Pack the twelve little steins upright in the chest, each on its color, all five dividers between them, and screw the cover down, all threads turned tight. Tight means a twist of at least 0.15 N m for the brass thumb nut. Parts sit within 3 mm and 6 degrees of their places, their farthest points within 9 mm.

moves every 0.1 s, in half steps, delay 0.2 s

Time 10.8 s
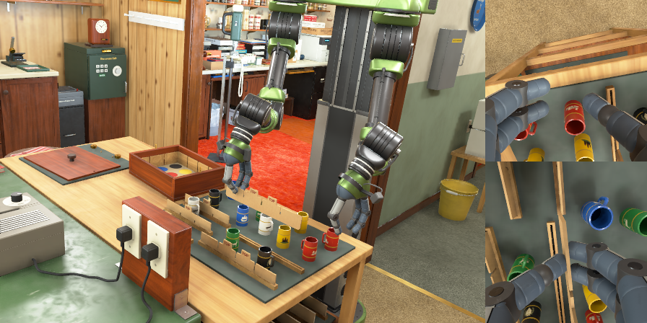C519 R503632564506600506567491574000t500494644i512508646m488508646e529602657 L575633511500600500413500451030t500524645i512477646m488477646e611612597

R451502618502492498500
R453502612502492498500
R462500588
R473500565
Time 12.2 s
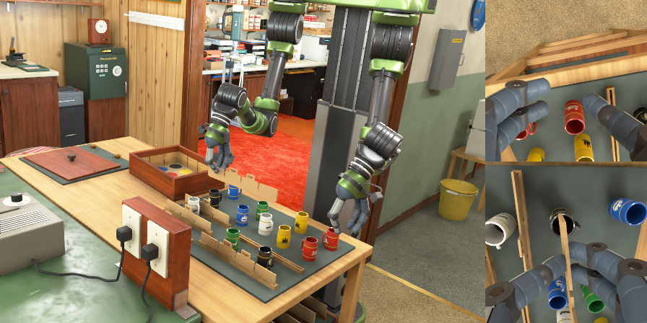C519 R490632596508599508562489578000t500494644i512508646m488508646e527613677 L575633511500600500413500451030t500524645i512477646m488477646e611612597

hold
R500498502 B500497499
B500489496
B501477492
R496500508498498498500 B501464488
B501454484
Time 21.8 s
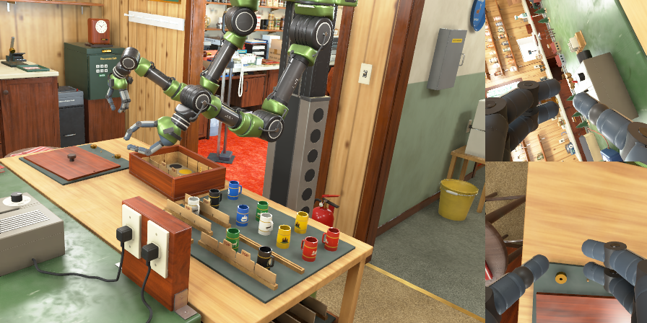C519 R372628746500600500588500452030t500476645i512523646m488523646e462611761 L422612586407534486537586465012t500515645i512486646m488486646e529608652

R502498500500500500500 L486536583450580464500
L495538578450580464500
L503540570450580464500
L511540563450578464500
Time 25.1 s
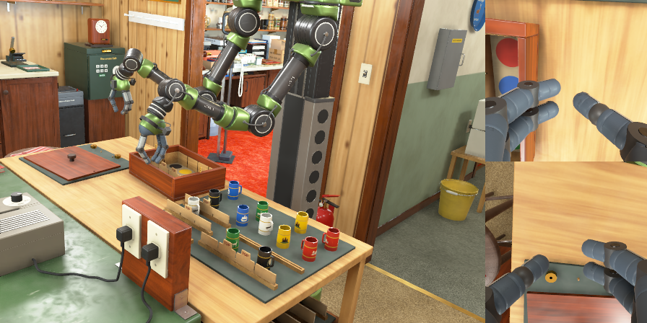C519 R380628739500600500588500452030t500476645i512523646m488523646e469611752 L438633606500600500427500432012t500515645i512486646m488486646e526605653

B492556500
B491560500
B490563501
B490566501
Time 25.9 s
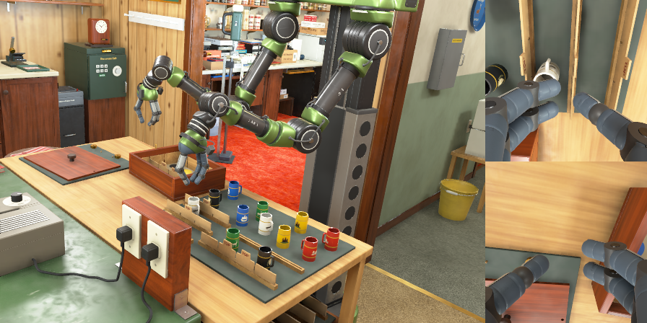C519 R418628699500600500588500452030t500476645i512523646m488523646e507611713 L476633567500600500427500432012t500515645i512486646m488486646e563605614

B491559500
B492555500
B492549500
B494542500
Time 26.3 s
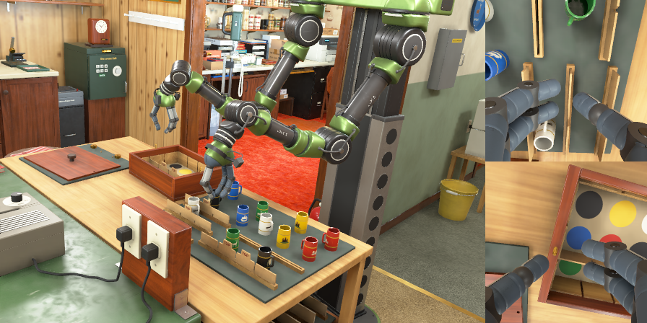C519 R437628679500600500588500452030t500476645i512523646m488523646e525611694 L495633547500600500427500432012t500515645i512486646m488486646e582605594

B495533500
B496525501
B497516500
B499508500
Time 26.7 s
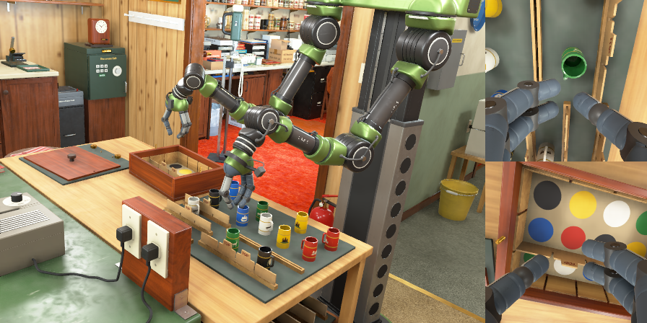C519 R448627667500600500588500453030t500476645i512523646m488523646e536611683 L506634535500600500427500432012t500515645i512486646m488486646e593605583

hold
hold
hold
hold
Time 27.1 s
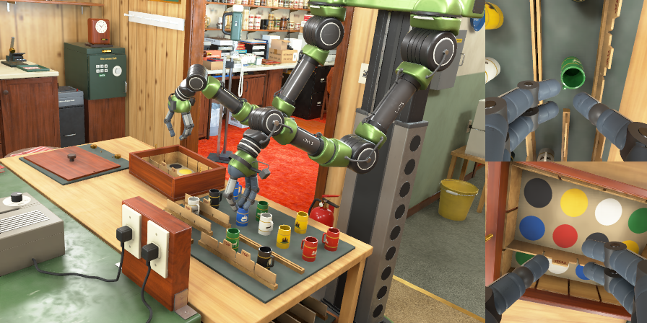C519 R448628667500600500588500453030t500476645i512523646m488523646e538611681 L507633535500600500427500432012t500515645i512486646m488486646e594605582

hold
L506512500
L504528502
L504548504
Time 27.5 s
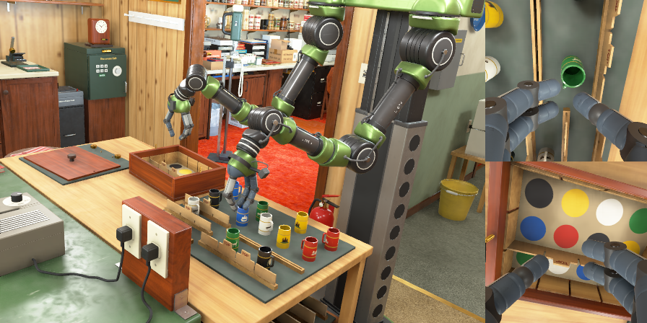C519 R449628667500600500588500453030t500476645i512523646m488523646e538611681 L507634534500600500427500432012t500515645i512486646m488486646e594605582

L504560506
L506566506
L506564506
L504552504500498502500
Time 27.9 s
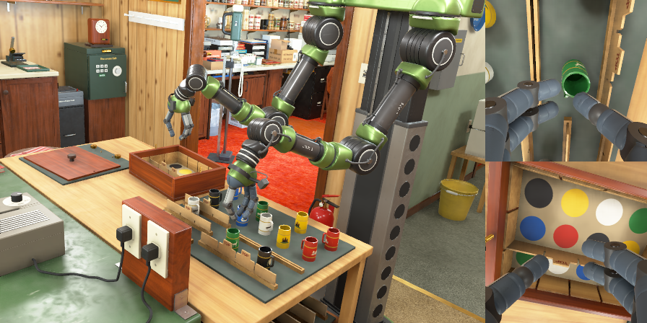C519 R448628667500600500588500453030t500476645i512523646m488523646e538611681 L508644535501600500427500432012t500515645i512486646m488486646e597607583

L504542502t500496500i500503500m500503500
L502526500t500495500i500504500m500504500
Lt500495500i500504500m500504500
L502502500t500495500i500504500m500504500
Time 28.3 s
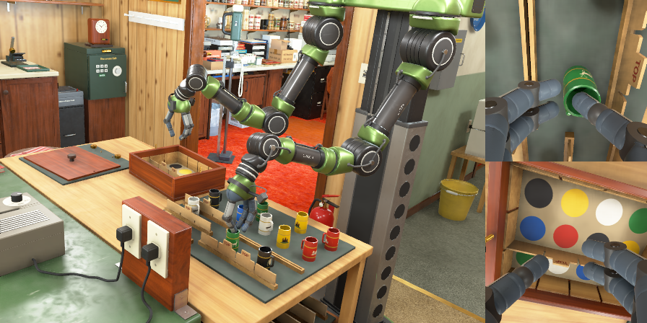C519 R449628667500600500588500453030t500476645i512523646m488523646e538611681 L508652536500600500428500431007t500512646i512488646m488488646e599608584

Lt500495500i500504500m500504500
Lt500496500i500504500m500504500
Lt500499500i500502500m500502500
Lt500495497i500503498m500504498
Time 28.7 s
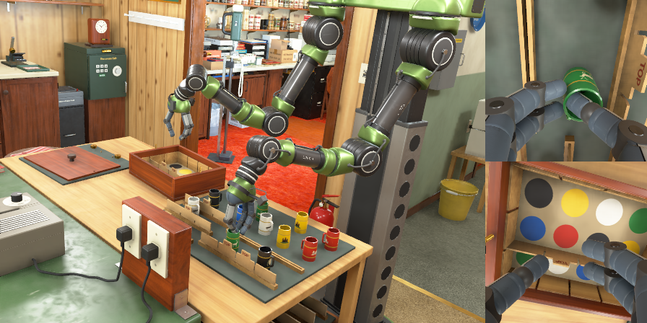C519 R449628667500600500588500453030t500476645i512523646m488523646e538611681 L508653536500600500428500431000t500507646i512492647m488492647e599608584

Lt500489494i500507496m500508496
R502490500e498490498 L502490500t500486492i500510495m500511495e496488498
R502474500e498474498 L502474500m500510495e496474498
R502454500e496458498 L502454500e496458498
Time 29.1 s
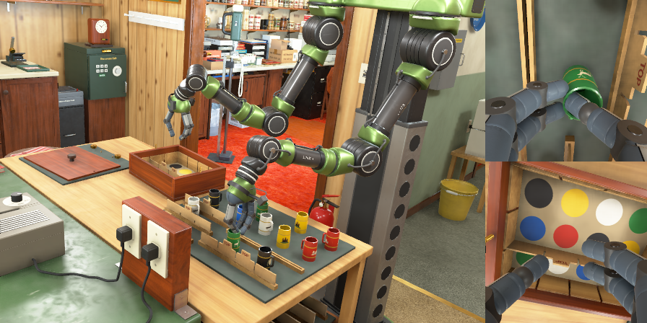C519 R449627667500600500588500453030t500476645i512523646m488523646e538611681 L508653536500600500428500431000t500506644i512494645m488493646e599608584

R504440500e494450498 L502440500t500488494e496450498
R504436500e494448498 L504438500e496448498
R504444500e496448498 L502444500e496448498
R502450500e498448498 L502450500e496448498
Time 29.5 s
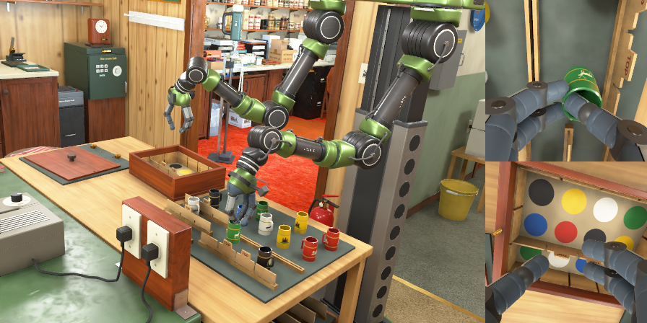C519 R449618667500600500588500453030t500476645i512523646m488523646e537603681 L508643536500600500428500431000t500505644i512494645m488493646e599600584

R502450500e498448498 L502450500e496448498
R502450500e498448498 L502448500e498448498
R502456500e500450500 L504456500e498448498
R504472500e504462500 L504472500e498460498
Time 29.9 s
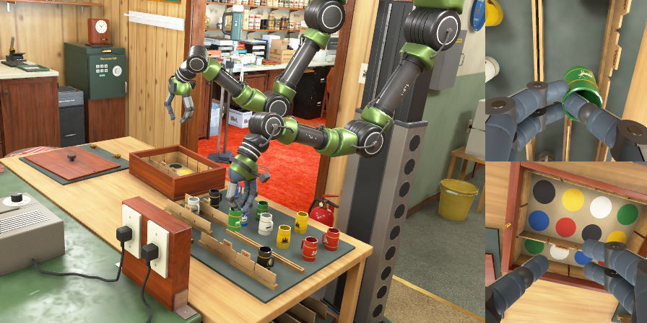C519 R448609666500600500588500453030t500476645i512523646m488523646e537594681 L508634536500600500428500431000t500505644i512494645m488493646e598591584

hold
hold
hold
hold
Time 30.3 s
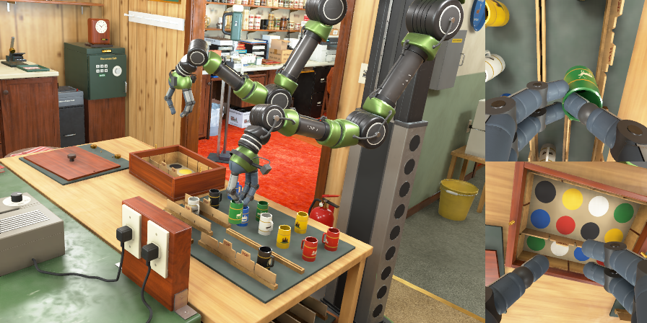C519 R449606667500600500588500453030t500476645i512523646m488523646e538589681 L508631536500600500428500431000t500505644i512494645m488493646e599586584

hold
L504482502
L510468502500498500500
L534468509500484500500
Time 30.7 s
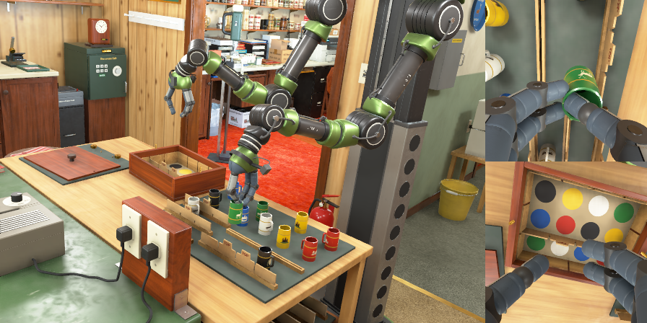C519 R449606666500600500588500453030t500476645i512523646m488523646e538589681 L508630536500600500428500431000t500505644i512494645m488493646e599587584

L561480519500466500500
L585492528500452500500
L597496530500446500500
L601498532500444500500
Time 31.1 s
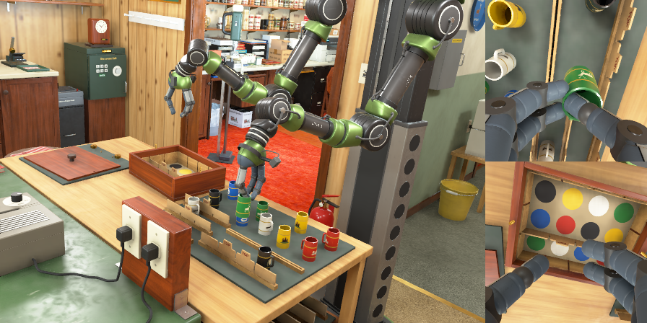C519 R449606666500600500588500453030t500476645i512523646m488523646e538589681 L516626538500600500440500420000t500505644i512494645m488493646e605590587

L603498533500444500500
L603500533500442498500
L601500530500442498500
L601500530500442498500t500489495m500511495
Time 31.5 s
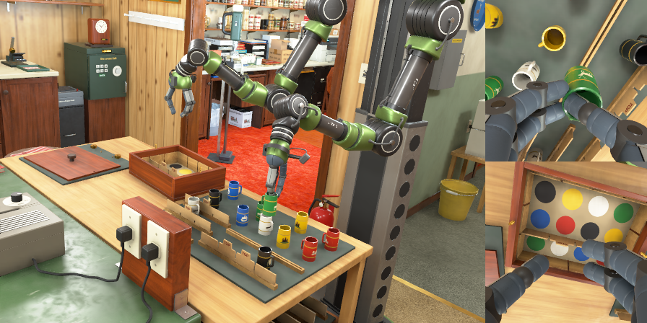C519 R449606667500600500588500453030t500476645i512523646m488523646e538589681 L534626544499600500471500404000t500505644i512494645m488493646e617595593

L603500533502444498500
L603498533502444498500
L603498533500444498500
L601498532500442498500
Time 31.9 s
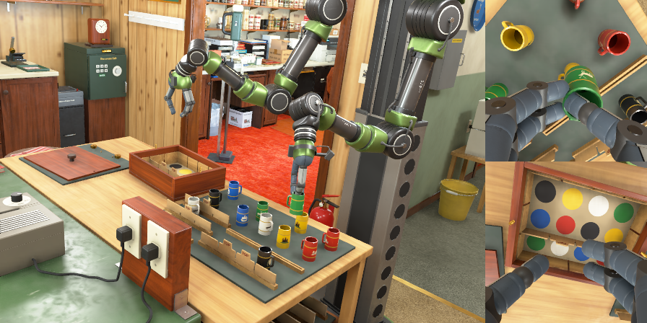C519 R449606666500600500588500453030t500476645i512523646m488523646e538589681 L552626549499600500506500400000t500505644i512494645m488493646e628597598

L597500530500444498500
L581500526500454498500
L559500519500468498500
L534500509502482498500
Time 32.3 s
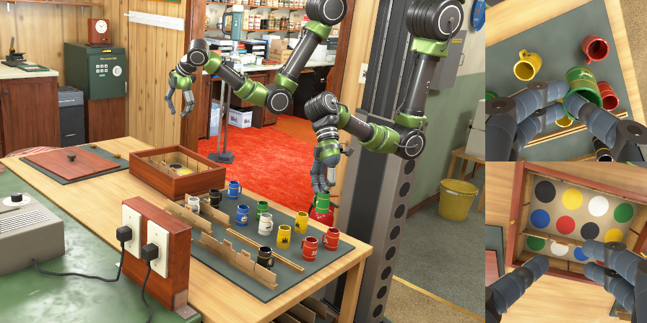C519 R449606666500600500588500453030t500476645i512523646m488523646e538589681 L569626555499600499539500408000t500505644i512494645m488493646e638598603

hold
hold
L502500500500500500500
R502498502
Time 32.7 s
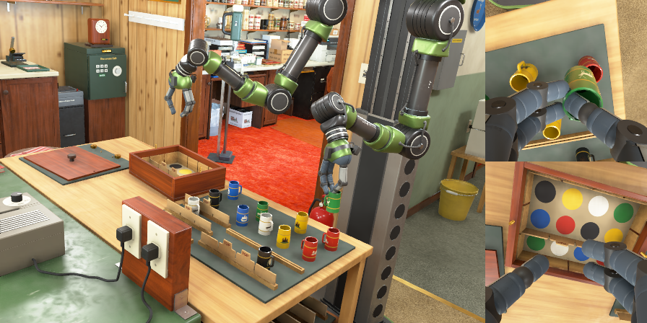C519 R449606666500600500588500453030t500476645i512523646m488523646e538589681 L573626556500600500547500411000t500505644i512494645m488493646e640598604

hold
L502498502 B500499500
B501496500
B502490500
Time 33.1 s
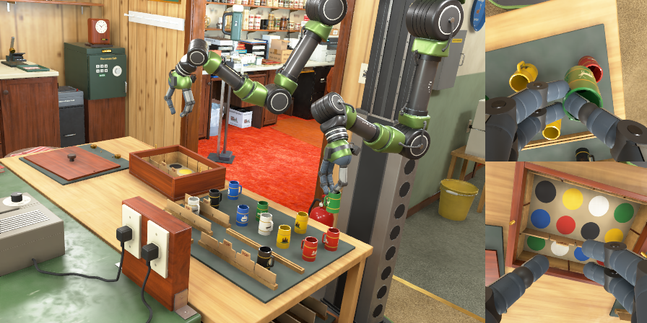C519 R449606667500600500588500453030t500476645i512523646m488523646e537589681 L573626556500600500546500411000t500505644i512494645m488493646e640598604

L500498502 B503483500
B504476500
B505469500
B507463501
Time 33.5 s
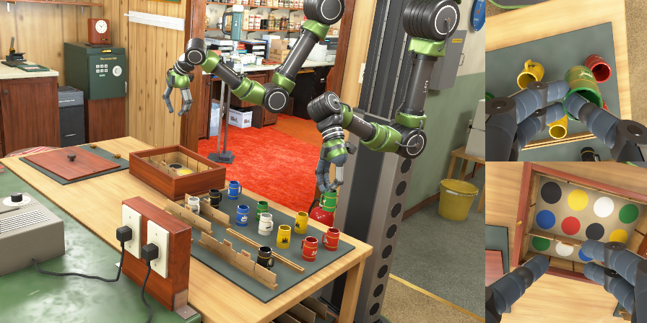C519 R444605671500600500588500453030t500476645i512523646m488523646e532589686 L569627560500600501546501411000t500505644i512494645m488493646e635598608

B508457501
B508452500
B509447500
B510444501
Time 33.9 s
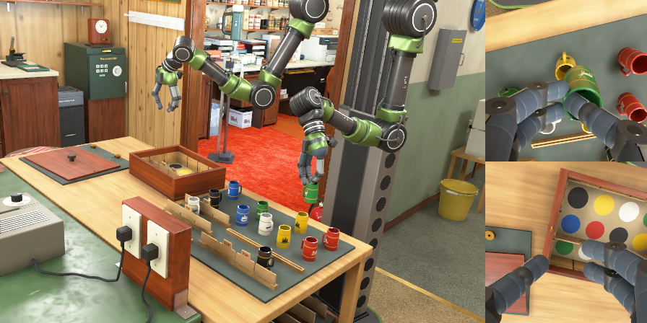C519 R430606684500600500588500453030t500476645i512523646m488523646e519589699 L555626573500600500547500412000t500505644i512494645m488493646e622598622

B511440501
B511438501
B511436500
B511434500
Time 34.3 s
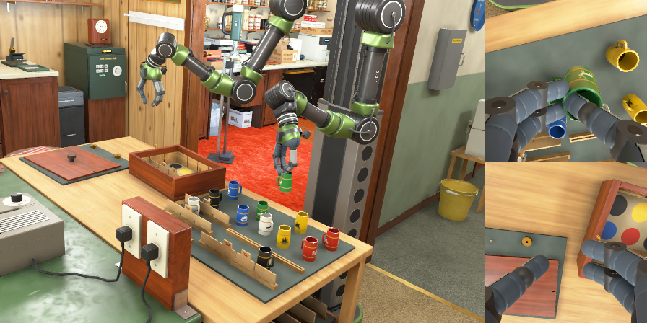C519 R411606702500600500588500453030t500476645i512523646m488523646e500589717 L537626592500600500547500412000t500505644i512494645m488493646e603598640

B512434501
B512435501
B511436501
B511437501
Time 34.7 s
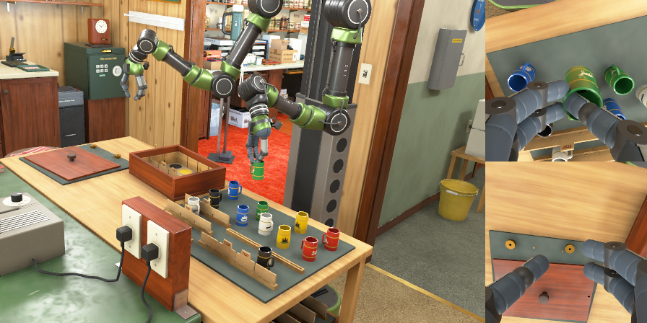C519 R390606723500600500588500453030t500476645i512523646m488523646e479589738 L516626613500600500547500412000t500505644i512494645m488493646e583598661

B511440501
B510444500
B509449500
B508453500
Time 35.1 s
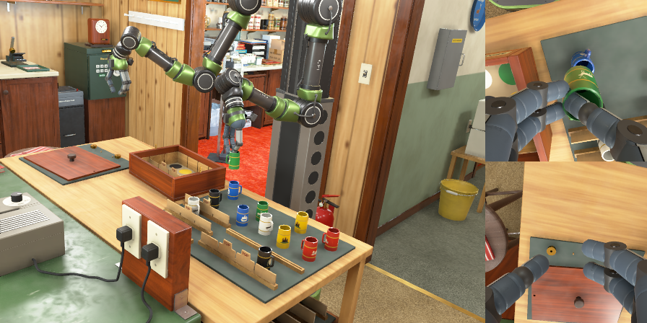C519 R370606741500600500588500453030t500476645i512523646m488523646e460589756 L496626631500600500547500412000t500505644i512494645m488493646e563598679

B507458501
B506464501
B506471500
B504477500
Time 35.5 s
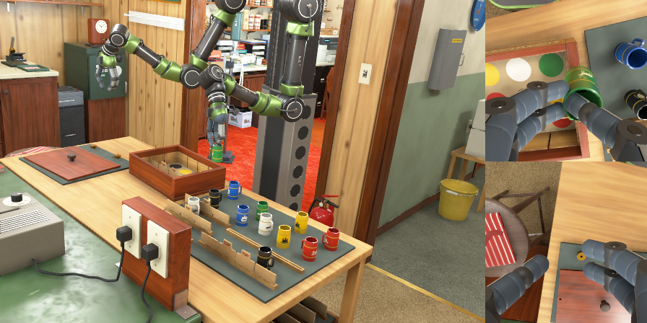C519 R357606754500600500589500453030t500476645i512523646m488523646e446589769 L483626645500600500547500412000t500505644i512494645m488493646e550598693

B503484500
B502491500
hold
Lt500489495m500512494
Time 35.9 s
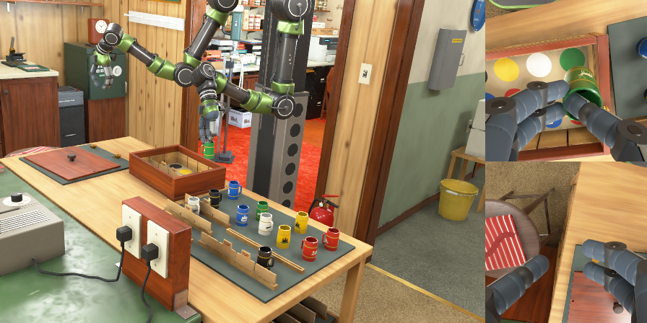C519 R351606759500600500588500453030t500476645i512523646m488523646e440589775 L477626650500600500547500412000t500505644i512494645m488493646e544598698

hold
hold
hold
L500510504502500502500
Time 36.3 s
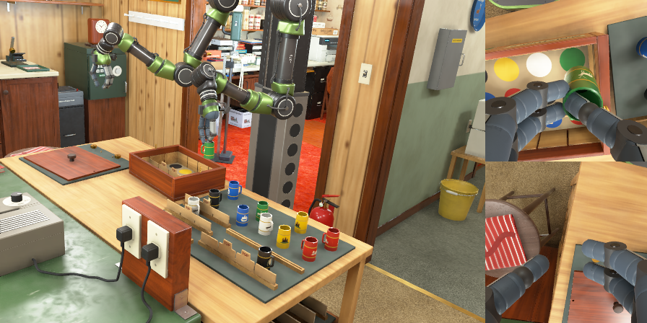C519 R352606759500600500588500453030t500476645i512523646m488523646e440589775 L478626649500600500547500412000t500506644i512494645m488494645e544598698

L500524504
L502534502504498504500
L504532502504498504500
L504522500
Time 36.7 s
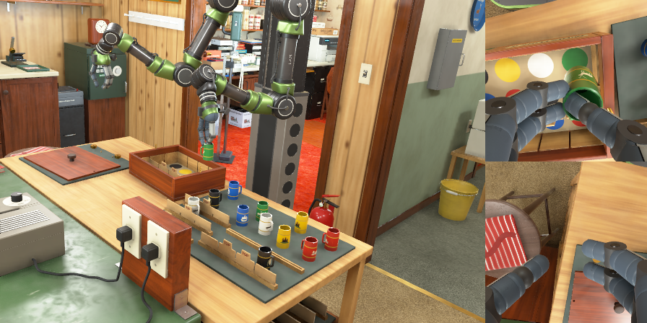C519 R351606759500600500588500453030t500476645i512523646m488523646e440589775 L477630650499600501547502412000t500506644i512494645m488494645e545598698

L502510502502500502500
hold
hold
hold
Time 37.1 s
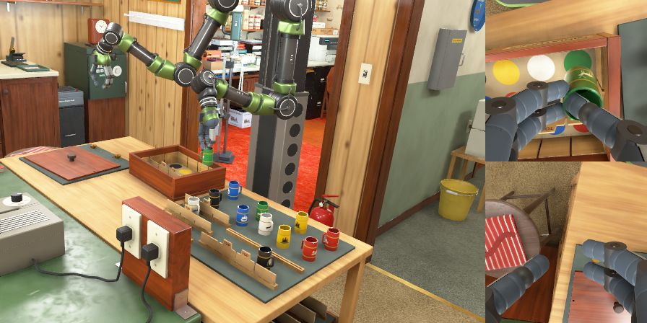C519 R352606759500600500588500453030t500476645i512523646m488523646e440589775 L477633650497600503548504412000t500506644i512494645m488494645e546598699

hold
hold
L504500498
hold
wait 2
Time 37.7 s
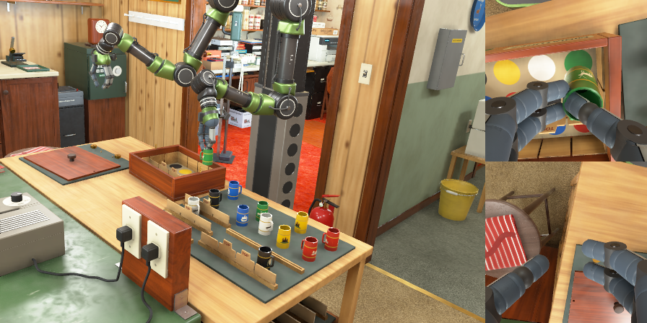C519 R352606759500600500588500453030t500476645i512523646m488523646e440589775 L477633650497600503548504412000t500506644i512494645m488494645e546598699

L504514500
L504532498
L504556498
L502570500
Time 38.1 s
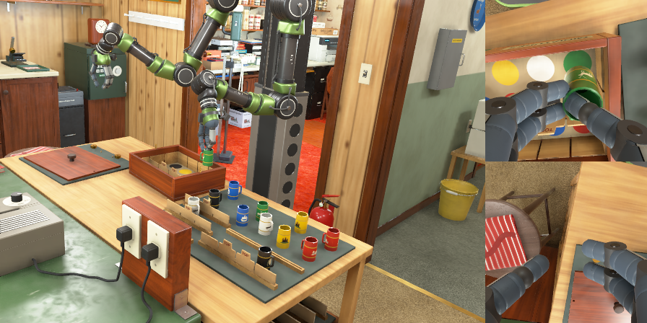C519 R351606759500600500588500453030t500476645i512523646m488523646e440589775 L477635650498600503548504412000t500506644i512494645m488494645e547598699

L502574502
L502566502
L504548500
L504530500
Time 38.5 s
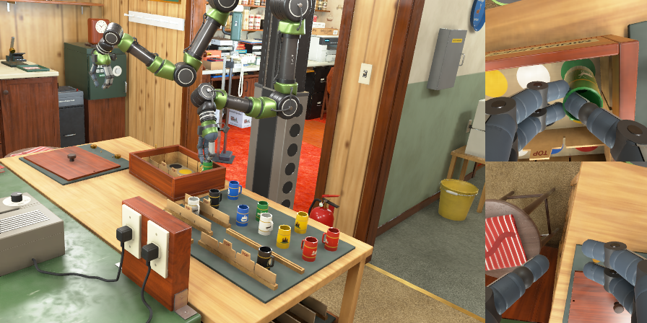C519 R352606759500600500588500453030t500476645i512523646m488523646e440589775 L477648650498600503548504412000t500506644i512494645m488494645e548598700

L502516500
hold
L502500500
Lt500492496i500507497m500509496
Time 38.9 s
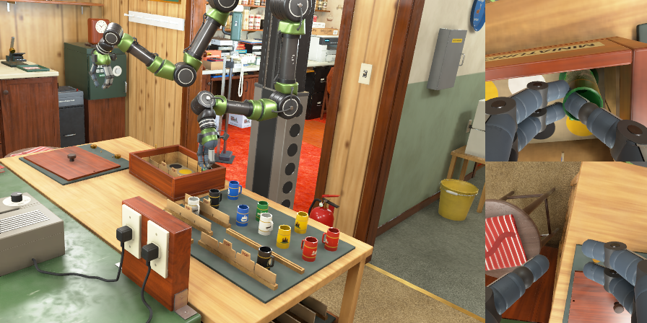C519 R352606759500600500588500453030t500476645i512523646m488523646e440589775 L477652650497600503548504412000t500506644i512494645m488494645e549598700

Lt500497499i500502499m500503499
L502500500t500501500i500499500m500499500
Lt500502500i500498500m500498500
Lt500503500i500497500m500497500
hold
Lt500502500i500498500
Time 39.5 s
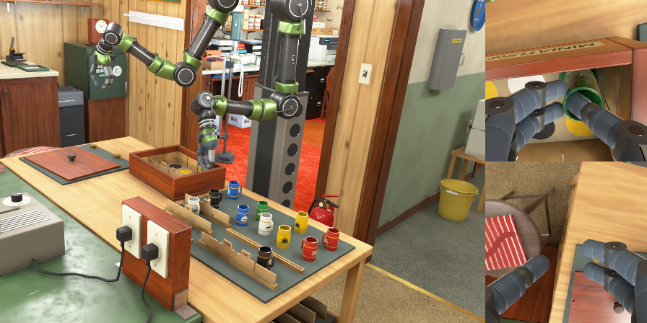C519 R352606759500600500588500453030t500476645i512523646m488523646e440589775 L478652650497600503548504412000t500509645i512491646m488491646e549598700

Lt500503500m500499500
Li500498500m500499500
Lt500503501i500498501m500498501
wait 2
R505500484500494500500t500504500i500496500m500496500 L502484500
R508502462500488500500 L502466500
R511504426500478498500i500496500m500496500 L498436498
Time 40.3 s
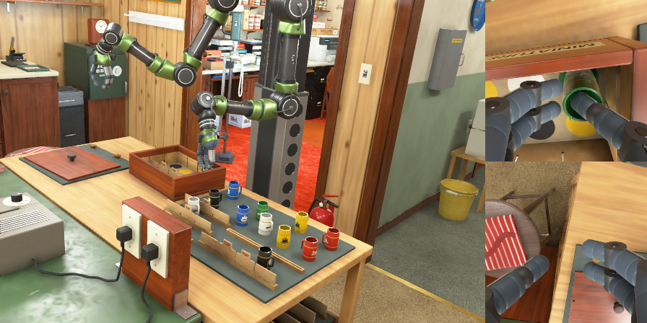C519 R352606759500600500589500453030t500476645i512523646m488523646e440589774 L478652650497600503548504412007t500513646i512488647m488488647e549598700

R512504398500470498500t500504500i500496500m500496500 L492414494t500504500i500496500m500496500
R515506377500464496500t500504500i500496500m500496500 L483412485500506500500t500511500i500489500m500489500
R516506369500462496500t500504500 L473426479500514500500
R518508367498462496500t500505499i500496499m500496499 L461438470498524500500
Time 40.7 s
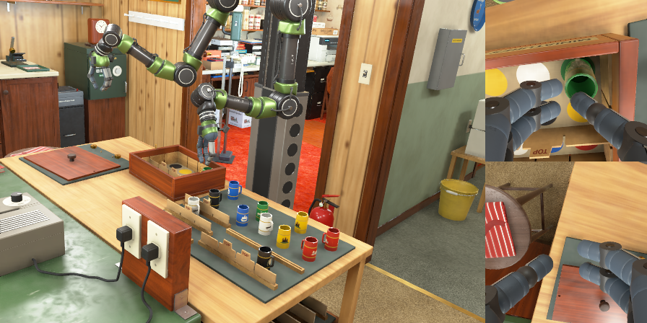C519 R353607745501600500594499467020t500481645i512518646m488518646e440588769 L476640649497600503548504412011t500515646i512486647m488486647e546598699

R518508367498462496500t500501500i500499500m500499500 L452444464498532498500
R518506369498460498500t500504499i500496499m500496499 L440444455498538498500
R518506369498460496500t500498501i500501501m500501501 L432444449498540500500
R516508369498460496500t500504499i500497499m500497499 L428442445498542500500
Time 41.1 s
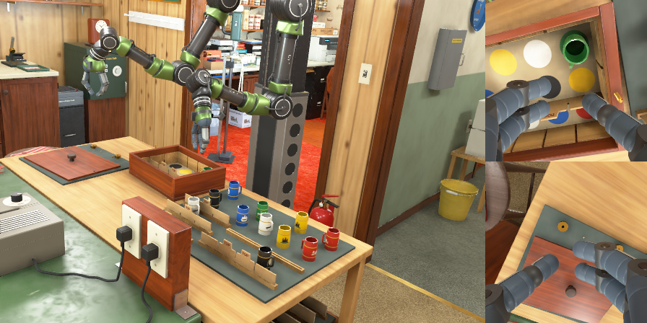C519 R355609721504600501599496490013t500485645i512514646m488515646e438585760 L469629643499600503534503406029t500524646i512477647m488478647e537598694

R516508367498462496500t500498501i500502501m500501501 L426440443498542500500
R518508367498462498500 L426440445498542500500
R518506369498462498500m500502501 L426440445496540500500
R518506371498462498500 L428440447496540502500
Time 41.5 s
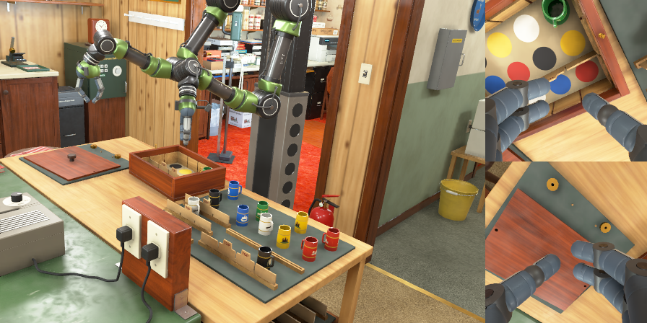C519 R358610697506600503599493515011t500486645i512514646m488514646e435579749 L455619633500600502508502400029t500524646i512477647m488477647e523595687

R515506379498464496500 L432442449496538502500
R514504403498470498500 L446454460498532502500
R511502432498478498500 L461468472498522500500
R507500466 L481482487500512500500
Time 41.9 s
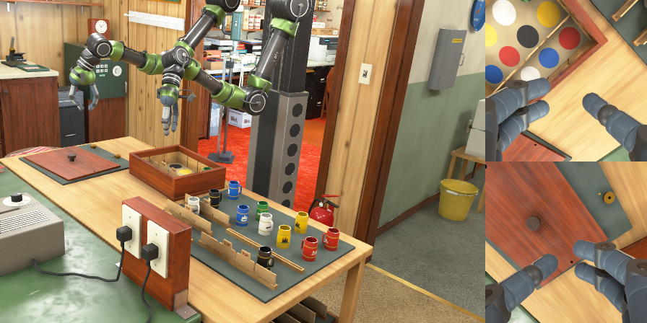C519 R360612674508600504592491537014t500484645i512515647m488515647e432569738 L442609624500600500484500401029t500524646i512477647m488477647e511591679

R505498488
hold
hold
hold
